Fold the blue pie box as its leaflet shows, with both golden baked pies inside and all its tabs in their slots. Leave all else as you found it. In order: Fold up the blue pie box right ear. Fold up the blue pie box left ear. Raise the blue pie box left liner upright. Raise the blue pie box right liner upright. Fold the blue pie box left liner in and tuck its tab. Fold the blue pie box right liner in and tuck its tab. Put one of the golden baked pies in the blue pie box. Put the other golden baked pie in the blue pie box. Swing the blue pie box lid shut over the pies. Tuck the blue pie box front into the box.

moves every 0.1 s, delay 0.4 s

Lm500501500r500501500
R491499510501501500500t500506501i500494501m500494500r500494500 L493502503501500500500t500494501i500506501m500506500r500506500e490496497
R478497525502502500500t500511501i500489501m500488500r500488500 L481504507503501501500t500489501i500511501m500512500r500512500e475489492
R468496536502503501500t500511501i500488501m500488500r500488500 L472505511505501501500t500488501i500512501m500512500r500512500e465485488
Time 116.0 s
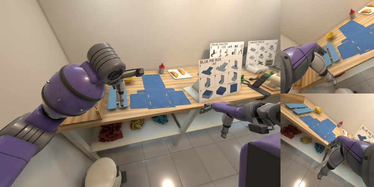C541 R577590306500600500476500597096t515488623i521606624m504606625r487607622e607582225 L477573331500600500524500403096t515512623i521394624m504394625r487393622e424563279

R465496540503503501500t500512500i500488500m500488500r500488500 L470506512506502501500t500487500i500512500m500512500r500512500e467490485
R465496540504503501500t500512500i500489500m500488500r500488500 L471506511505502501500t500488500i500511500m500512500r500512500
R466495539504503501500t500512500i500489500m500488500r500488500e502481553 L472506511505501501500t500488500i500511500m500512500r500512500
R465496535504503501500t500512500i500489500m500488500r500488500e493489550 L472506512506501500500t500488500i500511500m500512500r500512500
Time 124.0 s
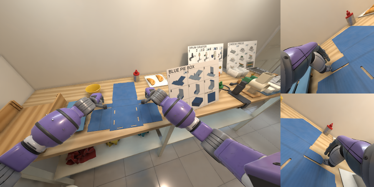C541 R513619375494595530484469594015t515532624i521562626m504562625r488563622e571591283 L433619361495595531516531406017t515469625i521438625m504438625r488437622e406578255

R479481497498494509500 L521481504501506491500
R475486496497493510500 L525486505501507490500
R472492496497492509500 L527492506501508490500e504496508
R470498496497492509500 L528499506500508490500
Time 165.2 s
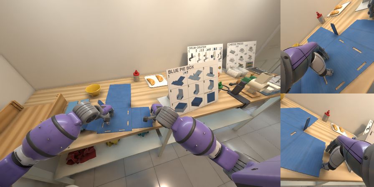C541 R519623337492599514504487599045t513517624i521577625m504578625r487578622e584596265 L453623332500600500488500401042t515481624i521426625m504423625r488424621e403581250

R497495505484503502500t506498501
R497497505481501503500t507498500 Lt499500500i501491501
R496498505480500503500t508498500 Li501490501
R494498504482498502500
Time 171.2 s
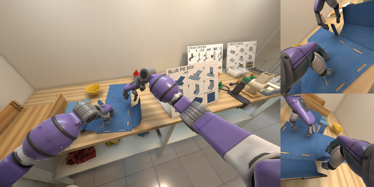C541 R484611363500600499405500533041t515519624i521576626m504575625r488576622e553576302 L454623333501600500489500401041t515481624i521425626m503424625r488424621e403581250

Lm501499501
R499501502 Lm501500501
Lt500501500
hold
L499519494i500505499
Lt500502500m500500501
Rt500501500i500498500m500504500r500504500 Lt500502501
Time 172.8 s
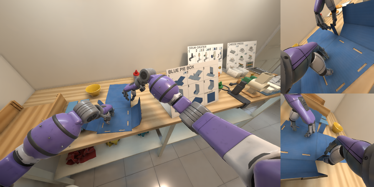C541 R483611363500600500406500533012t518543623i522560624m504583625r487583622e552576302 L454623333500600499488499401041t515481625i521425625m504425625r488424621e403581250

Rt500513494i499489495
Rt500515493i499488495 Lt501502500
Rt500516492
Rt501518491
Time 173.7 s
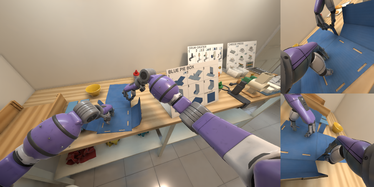C541 R483611362500600500405500532008t515546621i522557624m504583625r487584622e553576302 L454623333500600500488500401041t515481625i521425625m504425625r488424621e403581250

R499509480499497500500 Lt501500500i500501501
R499512481499497500500 Lm501497502
R498516482499497500500t503498502 Lt500498500
R498520484499497499500t504495503 Li499500500
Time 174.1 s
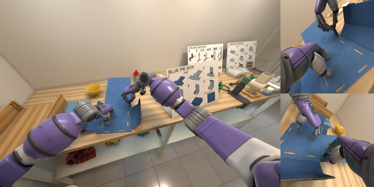C541 R483611355499600501405499530006t512549620i522558624m504583625r487584622e557580299 L454623332500600499488499401042t515484624i521427625m504426625r488424621e403581250

R499522487498497499500t505496503 Li499499500m500497501
R499521491t506503500i499490496 Lm500497501
R499520495499498499500t508512496i499492497 Lt500498500
R499517498t507517494i499493497 Lm500497502
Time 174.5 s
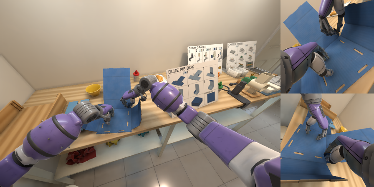C541 R482615348499600501404499526010t512543623i522555623m504583625r487584622e559584295 L454623333500600500488500401041t515483624i521427625m504426625r488424621e403581250

R499510501500499497500t502511495i499494497 Li499499501
R498506501498500493500t499507497 Lt500499500
R498505501497500492500t499506498 Lt500499500m501497502
R499505501498500495500t500506498m500501502 Lt500499500
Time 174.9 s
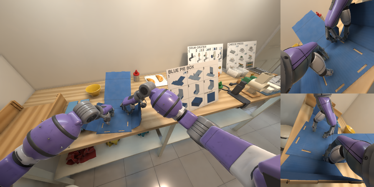C541 R482622345500600500403500524010t516541624i521550621m504583625r487584622e560586293 L454623332500600499488499401042t515482624i521426625m504425625r488424621e403581250

Rm500500503
Li500499501
R500502502500500500500m500501503
R500502502m500504502
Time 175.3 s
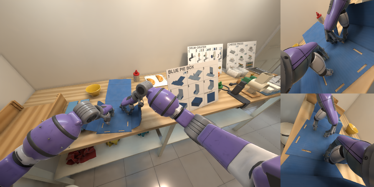C541 R482623345507600498403507523009t513541624i520549621m504581624r487584622e557585295 L454623332500600500488500401041t515482624i521426625m504425625r488424621e403581250

Rm501506501
Rm500509500 Li500498501
R500503501499500499500m500509499
R499501501t502484501i500518505m499486500r500488500
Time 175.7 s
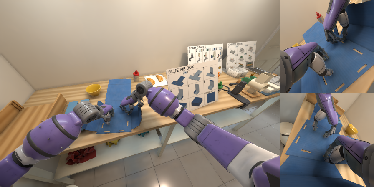C541 R481622345506600499403506523008t513541624i520549621m504581626r487584622e557585295 L454623332500600500488500401041t515482624i521426625m504425625r488424621e403581250

R500496501t502480501i500519504m500484499r500491500
R501491501t501479501i501523504r500495500
R502488501i500513501m500500499
R502488501500501500500m500505500 Li500497501
R503489502500504502500
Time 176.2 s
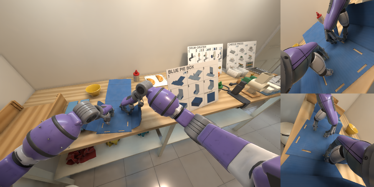C541 R482622345506600499403506523013t514539624i520551622m504584626r487581622e557585295 L454623332500600500488500401041t515482624i521426625m504425625r488424621e403581250

R504489503500506503500i500501500
R506490503500506504500
R505492506500505503500
R503494510500503502500
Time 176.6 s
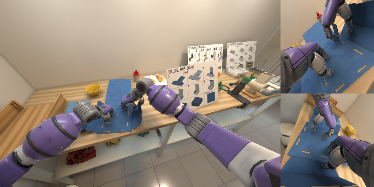C541 R482617344506600499403506525040t515519625i521575625m504574625r487576622e559584296 L454623332500600500488500401041t515482624i521426625m504425625r488424621e403581250

R501495515500502501500 Lm500497502
R500496517 Li499496501
R500497518500501500500
R500498519
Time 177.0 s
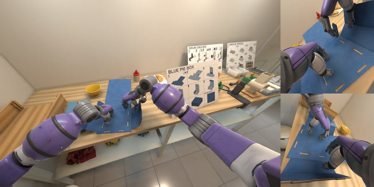C541 R485612346501600499405501532041t515518625i521575625m504575625r487576622e561583295 L454623332500600500488500401041t515482624i521426625m504425625r488424621e403581250

R500500520
R499501521
R498502518 Li500496500m500497501
hold
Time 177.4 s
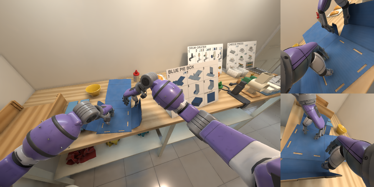C541 R485610352500600499406501534041t515518625i521575625m504575625r487576622e558581298 L454623332500600500488500401041t515481624i521426625m504425625r488424621e403581250

R500501504 Lt500499500
R500501502 Li500496501m500498502
hold
Rt502514500i501493501m500508500r500508500
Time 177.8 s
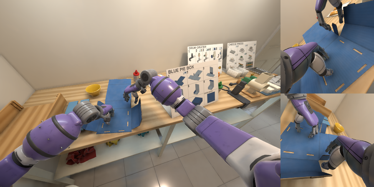C541 R485610359500600499406501534041t515518625i521575625m504575625r487576622e555578301 L454623332500600500488500401041t515481624i521425625m504424625r488424621e403581250

Rt502518499i502490499
Rt502519499i501489499
Rt502518497i500489498
Ri499490498
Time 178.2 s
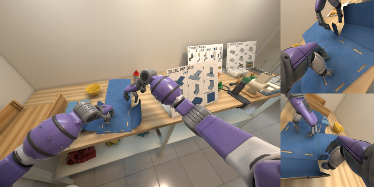C541 R485610360500600499406501534041t515519625i521575626m504575625r487576622e555578301 L454623332500600499488499401042t515481624i521425625m504424625r488424621e403581250

Ri499490497 Li500496502
Rt501504499i499490497 Lm500499503
Rt501506497i499490496 Li501496502
Rt501510495i499489496 Lt500501500i501495501m500498502
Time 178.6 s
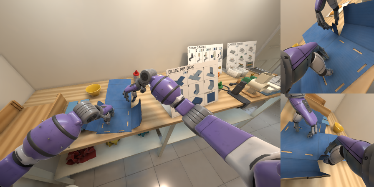C541 R485610360500600499406501534014t517542623i522561624m504583625r487584622e555578301 L454623332500600499488499401042t515481624i521425625m504424625r488424621e403581250

Rt500512495i499489495 Lt500501500
Rt501515493i499489495
Rt501518492i499488495
Li501494501
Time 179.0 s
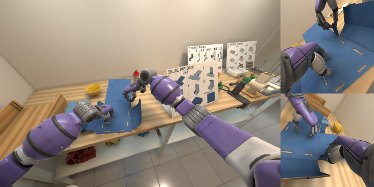C541 R485610360500600499406501534011t517544623i521556623m504583625r487584622e555578301 L454623332500600500488500401040t515481624i521426626m504425626r488424621e403581250

hold
Lm500498501
hold
R499501503 Li500493500
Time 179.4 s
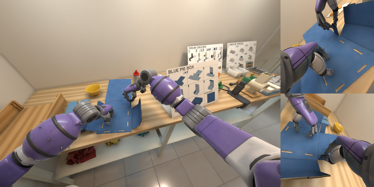C541 R485610360500600499406501534009t516545622i522557624m504583625r487584622e555578301 L454623332500600500488500401041t515481624i521426626m504425626r488424621e403581250

Lm500498501
hold
hold
R498501495500499500500
R497501488500498500500
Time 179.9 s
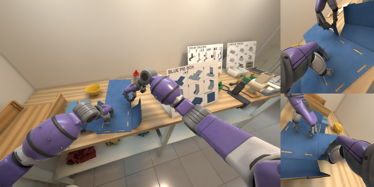C541 R485610360500600499406501534009t516546622i522557624m504583625r487584622e555578301 L454623332500600499488500401041t515481624i521425625m504424625r488424621e403581250

R498503485500497499500
R498504484 Lt500501500
R499506485499498500500 Li500494501m500499502
R499508485499498500500 Li500494502
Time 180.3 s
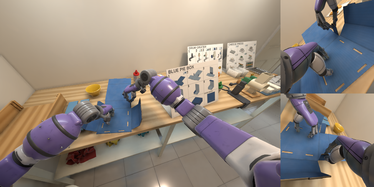C541 R484610357500600500406500533009t516546622i522557624m504583625r487584622e556579300 L454623332500600499488499401041t515481624i521425625m504424625r488424621e403581250

R499510486499498500500
R498511487499498500500
R498508493t501500500
R499505498t502500500 Li501493501
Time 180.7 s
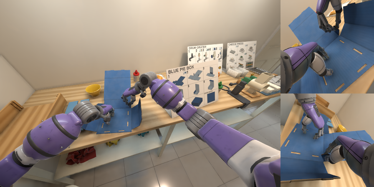C541 R484612351501600500405501530008t514547621i522558624m504583625r487584622e559582297 L454623332500600499488499401041t515481624i521425625m504425625r488424621e403581250

Rt504501500
Rt506507497
Rt508513495
Rt506515494i499488494
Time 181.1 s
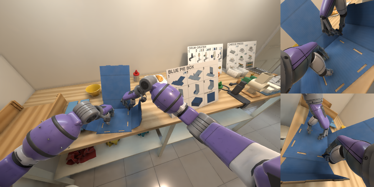C541 R483614347500600500404500529010t512544622i521555623m504583625r487584622e560584295 L454623332500600500488500401042t515482624i521426625m504425625r488424621e403581250

Rt508521490 Li500492501m499498502
Rt507520491
Lt500499500
Ri498485493 Li501492501
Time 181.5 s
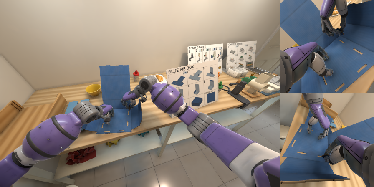C541 R484614347501600500404501529010t514543622i521554623m504583625r487584622e560584295 L454623332500600500488500401042t515482624i521426625m504425625r488424621e403581250

hold
Rt507517492
Lm500499502
Li501492501
hold
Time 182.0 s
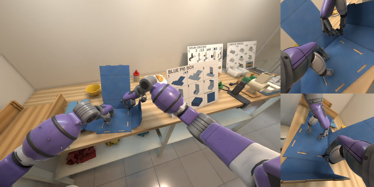C541 R484614347501600500404501529009t514545622i521556623m504583625r487584622e560584295 L454623332500600500488500401042t515482624i521425625m504425625r488424621e403581250

Lt500500501
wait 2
R499507497500499500500
R498512492 Li501491501
R498516491499498499500 Lt500501500
R498517493499498499500
R498517495 Lt500501499
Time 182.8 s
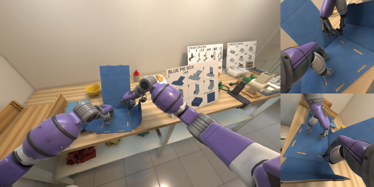C541 R483614347500600500404501529009t513545622i520556623m504583625r487584622e560584295 L454623332500600499488499401041t515481625i521425625m504424625r488424621e403581250

R499516497500499500500
R499515500499499499500
R499513501499499497500
R498509502497499492500
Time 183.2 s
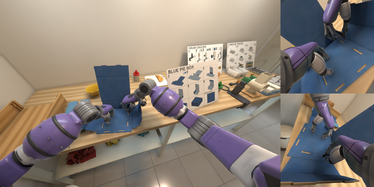C541 R483619343501600499404501527009t514545622i520556623m504583625r487584622e560587293 L454623332500600499488499401041t515481625i521425625m504424625r488424621e403581250

R497507502496500487500
R496505503495500484500 Lm500500501
R497504502496500485500m500501501r500500499
R499504502497500490500m500502502
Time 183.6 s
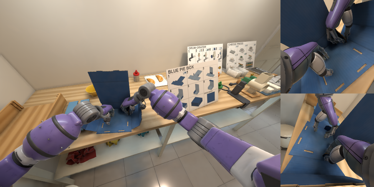C541 R482622343502600499403502526009t515545622i520556623m504583625r487584622e560587293 L454623332500600500488500401042t515482624i521425625m504424625r488424621e403581250

Rr499501499
Rm499501502
Rr498502500 Lm499501501
Rm499501502r499503501 L498517497
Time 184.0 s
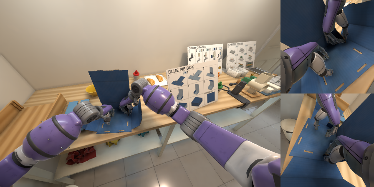C541 R482621343521598495406522525010t515544623i520556623m504582624r488583621e551582298 L454623332500600500488500401042t515482624i521425625m504424625r488424621e403581250

L498505496
L497492494494500501500
L493477494494501500500m500502501
R503507501499501497500 L488464493493503499500i500503500m501501500
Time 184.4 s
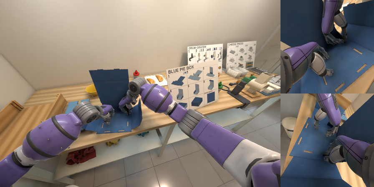C541 R482621343522597494406523524010t515544623i520556623m504582625r487583621e551581299 L454623332500600500488500401042t515482624i521425625m504424625r488424621e403581250

L480461489490506497500i499507499m501500499
L473462486488508496500i499507499
L466465487490508496500
L461470490492506497500i500502500
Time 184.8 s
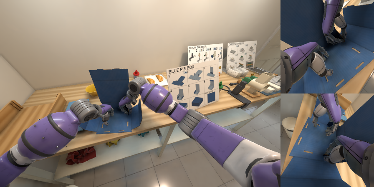C541 R482621343522597494406523524009t516544623i520556623m504581625r487585622e551581298 L452616329500600494487494401046t515482624i522417626m503425627r488424621e400576250

L454479493495503498500
L449487496
L446496497
L448505497499500500500e487489481
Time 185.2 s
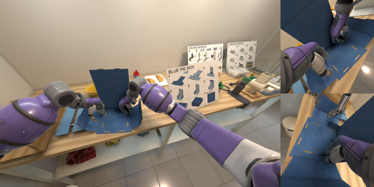C541 R482621343523597494406524524009t516544623i520556623m504581625r487585622e551581298 L440601323504598480476482405042t515482624i521424625m504425625r488424621e392566248

L463524498e493498485
L478538500
L491531500
hold
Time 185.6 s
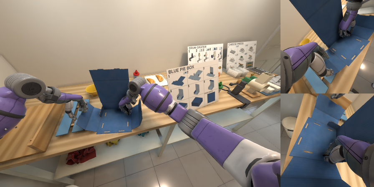C541 R482621343523597494406524524009t516544623i520556623m504581625r487585622e551581298 L422596321504597477474479406042t515482624i521425626m504425625r488424621e387562242

L500502501
hold
R502507501 L502501502500502500500
R501507501498501495500 L513497505502507497500
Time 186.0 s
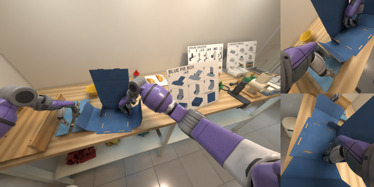C541 R482621343523597494406524524009t516544623i520556623m504581625r487585622e551581298 L411607320505597477474479406042t515482624i521425626m504425625r488424621e385563237

R500506501497501491500 L524494509504514495500
R501506501 L524493509505517495500
Rm500504500r501497499 L520493507505518496500
Rm499507500r501496499 L517493505504519497500
